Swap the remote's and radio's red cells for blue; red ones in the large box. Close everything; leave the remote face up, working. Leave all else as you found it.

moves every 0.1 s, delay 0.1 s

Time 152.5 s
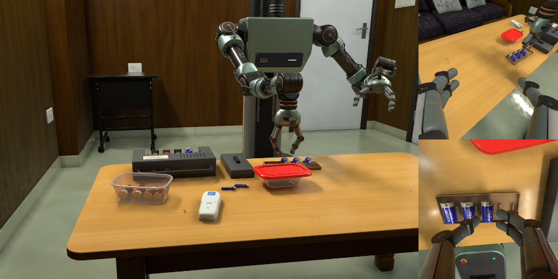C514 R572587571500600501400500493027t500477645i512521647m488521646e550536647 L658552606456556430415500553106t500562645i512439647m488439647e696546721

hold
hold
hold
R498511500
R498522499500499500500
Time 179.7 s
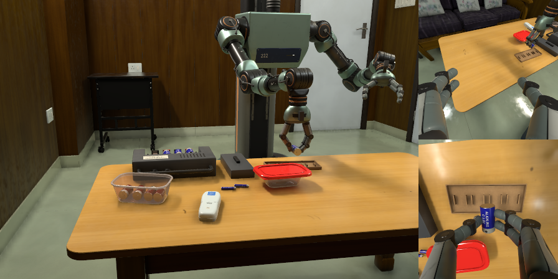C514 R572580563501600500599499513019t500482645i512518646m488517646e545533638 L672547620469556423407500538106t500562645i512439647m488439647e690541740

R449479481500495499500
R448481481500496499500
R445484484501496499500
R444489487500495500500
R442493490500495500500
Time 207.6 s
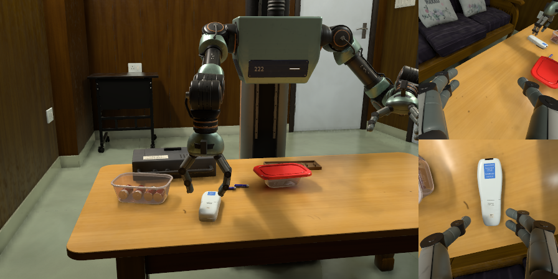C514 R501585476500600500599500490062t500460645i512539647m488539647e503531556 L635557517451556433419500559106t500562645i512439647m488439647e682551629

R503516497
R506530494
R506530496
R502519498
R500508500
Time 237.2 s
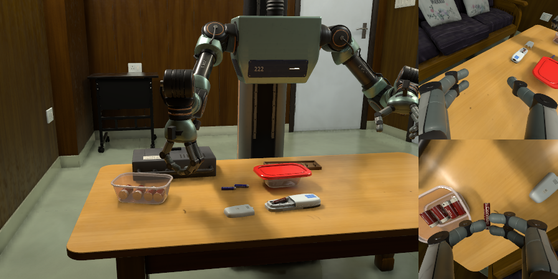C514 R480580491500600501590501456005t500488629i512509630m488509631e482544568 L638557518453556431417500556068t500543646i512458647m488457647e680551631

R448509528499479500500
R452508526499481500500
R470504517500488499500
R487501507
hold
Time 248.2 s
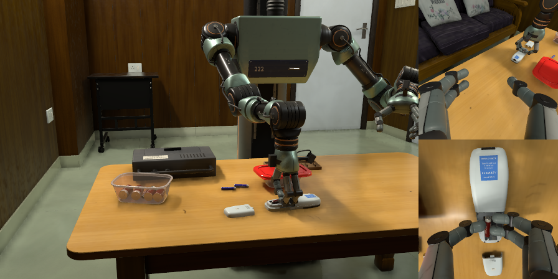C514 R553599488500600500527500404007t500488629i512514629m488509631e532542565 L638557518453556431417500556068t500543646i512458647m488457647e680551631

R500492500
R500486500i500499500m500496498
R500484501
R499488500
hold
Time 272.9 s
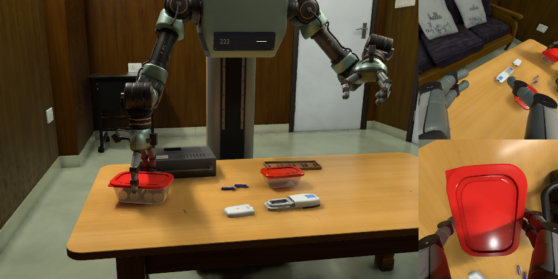C514 R457588503500600499515501599110t500436646i512563646m488563647e450537582 L610532514457556429415500552068t500543646i512458647m488457647e646527629

R499488500500503500500
R498484499500508500500
R496485496500520500500
R494490494500532499500
R493492492500538499500
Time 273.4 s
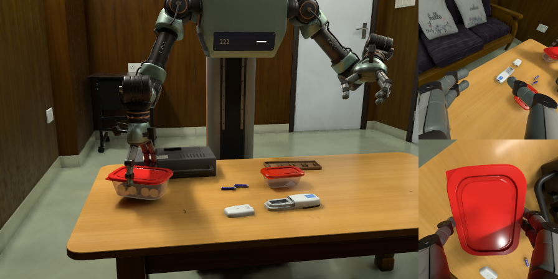C514 R455583501500600500540501591110t500436646i512563646m488563647e449535580 L610532514457556429415500552068t500543646i512458647m488457647e646526629

R493493492500540500500
R493493492500540500500
R493494492500540500500
R492494492500540500500
R492494492500540500500
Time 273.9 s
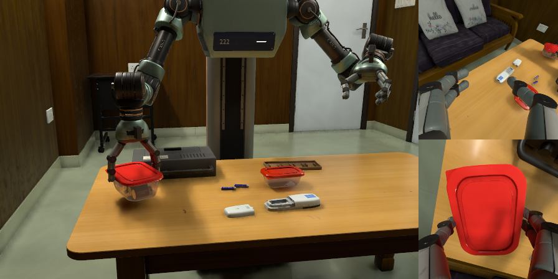C514 R451581497500600500590500543110t500436646i512563646m488563647e447533575 L610532514457556429415500552068t500543646i512458647m488457647e646526629

R492495492500540500500
R493494492499540500500
R493494492499540500500
R493494492500540499500
R493494492500540499500
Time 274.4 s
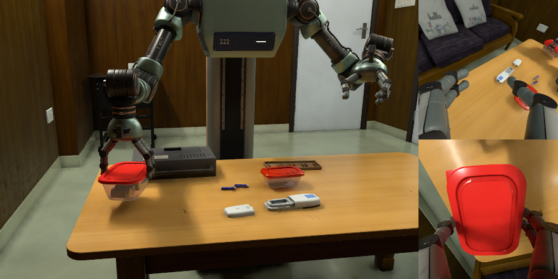C514 R448579492500600500597500474110t500436646i512563646m488563647e446530571 L610532514457556429415500552068t500543646i512458647m488457647e646526629

R493494492500540500500
R493494492500540500500
R493494492500540500500
R493494492500539500500
R492494492500540500500
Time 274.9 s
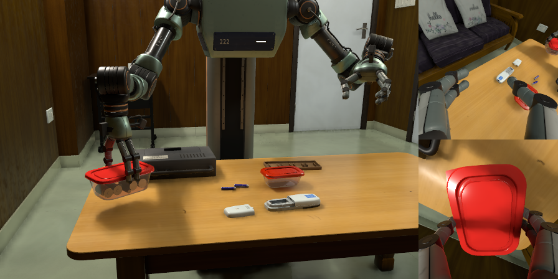C514 R444577488500600500557500418110t500436646i512563646m488563647e446527567 L609532514457556429415500552068t500543646i512458647m488457647e646526629

R492494492500540500500
R492494492499541500500
R493494492499540500500
R493494493500540499500
R493493492500539499500
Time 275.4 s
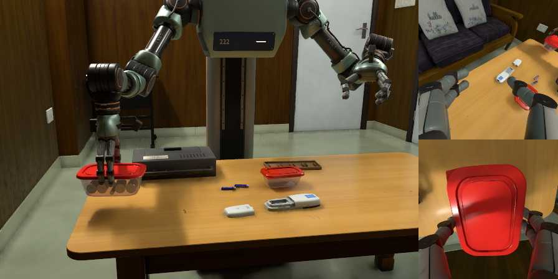C514 R440575483501600500489500401110t500436646i512563646m488563647e446523563 L609532514457556429415500552068t500543646i512458647m488457647e646526629

R493494492500540500500
R493494492500540500500
R493494492500541500500
R493493492500539500500
R493494493500540500500
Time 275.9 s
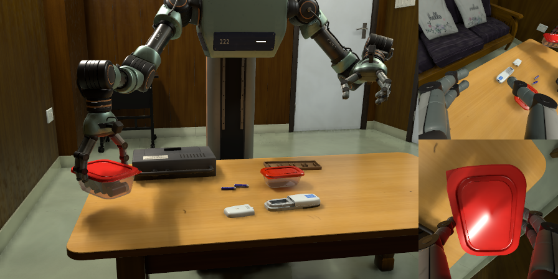C514 R436573479501600500427500432110t500436646i512563646m488563647e446518558 L609532514457556429415500552068t500543646i512458647m488457647e646526629

R493494493500540500500
R493494492500540500500
R493493491500540500500
R494494493500537500500
R496496496500525500500
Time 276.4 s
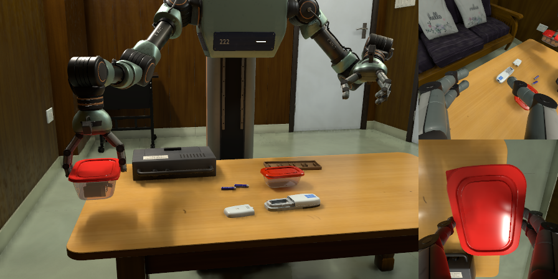C514 R433571475501600500400501495110t500436646i512563646m488563647e447513553 L609532514457556429415500552068t500543646i512458647m488457647e646526629

R498497499500510500500
hold
hold
hold
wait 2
B500500502
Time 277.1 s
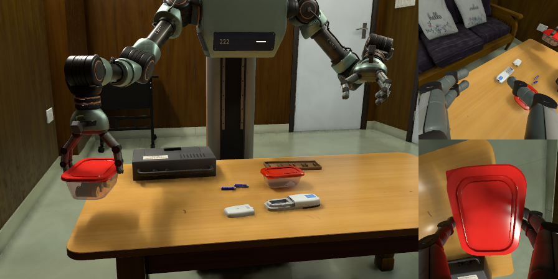C514 R432571474501600500400501504110t500436646i512563646m488563647e447512552 L609532514457556429415500552068t500543646i512458647m488457647e646526629

B500499505
B500498508
B499497511
B499497513
B499496514
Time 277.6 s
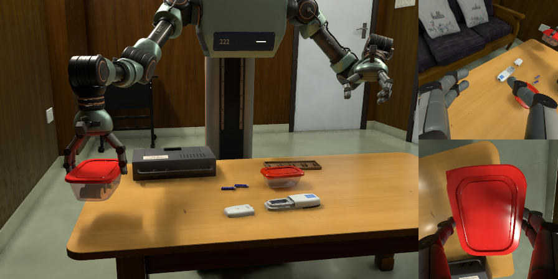C514 R436571471501600500400501501110t500436646i512563646m488563647e448512550 L612532516459556428413500550068t500543646i512458647m488457647e646526633

B500496516
B500496517
B499496518
B499496518
B499495518
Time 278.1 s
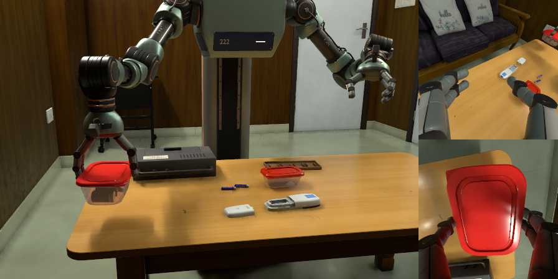C514 R444571466501600500400501495110t500436646i512563646m488563647e452512545 L617532521463556426410500544068t500543646i512458647m488457647e644526640

B500496516
B499496515
B499497514
B499497513
B500497511
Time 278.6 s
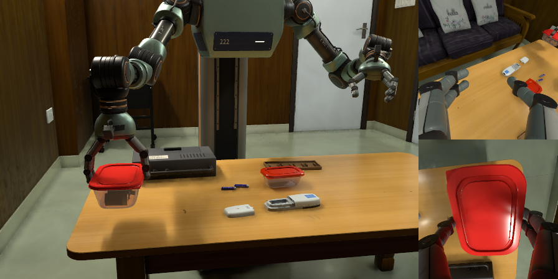C514 R452571462501600500401501489110t500436646i512563646m488563647e455512541 L621532526467556424408500539068t500543646i512458647m488457647e642526646

B500498508
B500499505
hold
hold
hold
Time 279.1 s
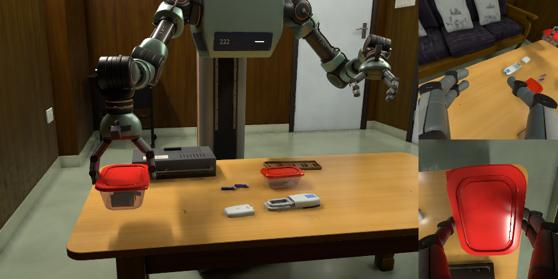C514 R454571460501600500401501488110t500436646i512563646m488563647e456512540 L623532528469556423407500538068t500543646i512458647m488457647e641526648

hold
R500500501 L500501501
R500507501e501508499 L500508501e499510499
R500515501e501517499 L500517501e499519499
R500521501e501522499 L500522501e499524499
R500518500e501521499 L500519501e500522498
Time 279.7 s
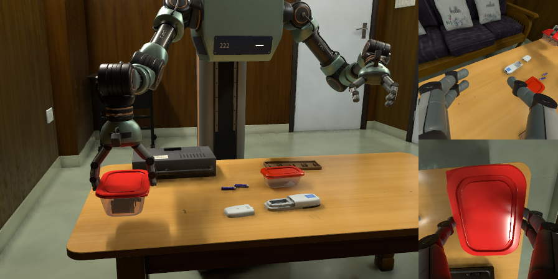C514 R454577460501600500401501488110t500436646i512563646m488563647e456518540 L623538528469556423407500538068t500543646i512458647m488457647e641532648

R500513501e501516499 L500514501e500517498
hold
hold
hold
hold
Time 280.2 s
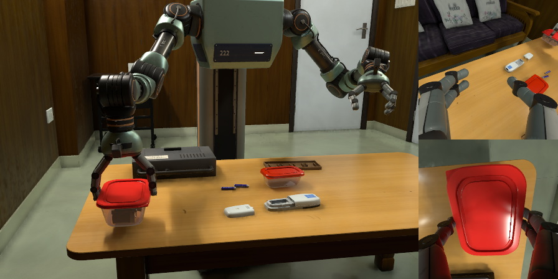C514 R454581460501600500401501488110t500436646i512563646m488563647e456522540 L623542528469556423407500538068t500543646i512458647m488457647e641536647

hold
hold
R502508501
R503516500
R502518501
R500511500
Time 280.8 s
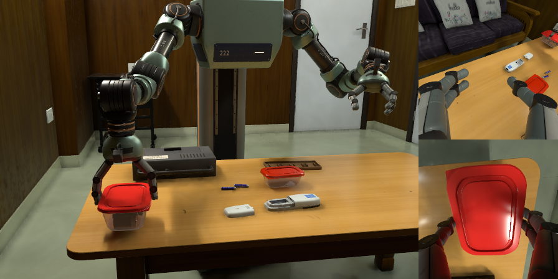C514 R455585460501600500401501488110t500436646i512563646m488563647e458522540 L623542528469556423407500538068t500543646i512458647m488457647e641536647

R499506501
hold
hold
hold
R500499501t500520502i500484502m500485502
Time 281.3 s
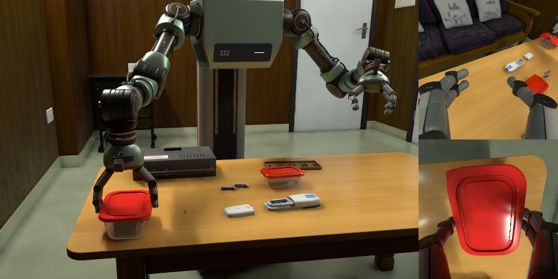C514 R455588460501600500401501488110t500436646i512563646m488563647e458522539 L623542528469556423407500538068t500543646i512458647m488457647e641536647

Rt500501500i500500501m500500501
R500498501t500499500i500501500m500501500
Rt500498500i500502500m500502500
Rt500497500i500503500m500503500
Rt500492500i500507500m500508500
hold
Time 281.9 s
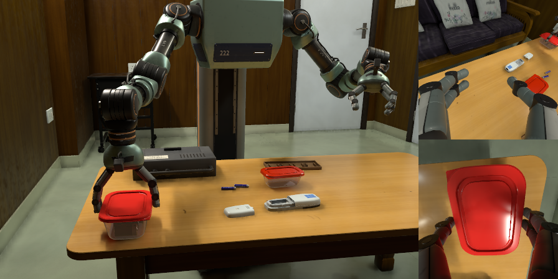C514 R455588460501600500401501488121t500430645i512568646m488569647e458522539 L623542528469556423407500538068t500543646i512458647m488457647e641536647

Rt500496500m500503500
hold
Rt500501500m500499500
R500498501
R500495501
R500488501
R500478501
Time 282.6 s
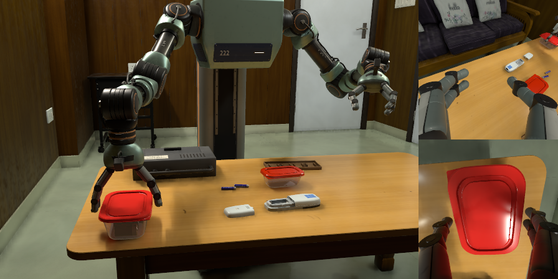C514 R455587460501600500401501488126t500427645i512572646m488572647e458522540 L623542528469556423407500538068t500543646i512458647m488457647e641536647

R500477501
R500487501
hold
hold
R516499514500498500500t500504500i500495500m500496500
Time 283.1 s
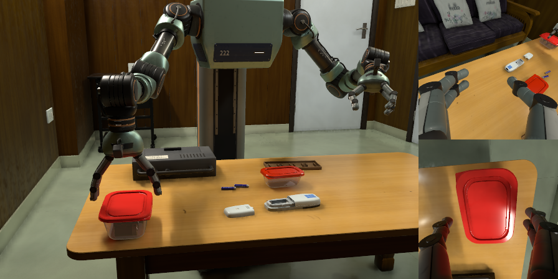C514 R455581460501600500401501488126t500427645i512572646m488572647e456522540 L623542528469556423407500538068t500543646i512458647m488457647e641536647

R531499529500496500500t500512500i500487500m500488500
R540500538500495500500t500512500m500488500
R539499538500495500500t500510500i500488500m500489500
R539500537501495500500t500506500i500488500m500489500
R538500537501495500500t500505500i500488500m500489500
